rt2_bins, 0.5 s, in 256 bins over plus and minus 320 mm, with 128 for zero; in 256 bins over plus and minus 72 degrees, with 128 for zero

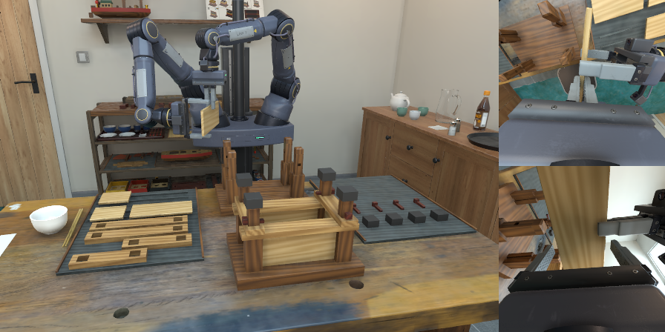R 439 -185 299, 34 94 0, 0 0 100, 110. L 406 -167 339, 1 0 -100, -34 -94 0, 7. Base. Camera 1673 -254 562, -93 16 -34, 18 98 0

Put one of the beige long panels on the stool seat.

0 125 116 128 124 125 132 16 130 130 128 128 128 124 255 128 128 128
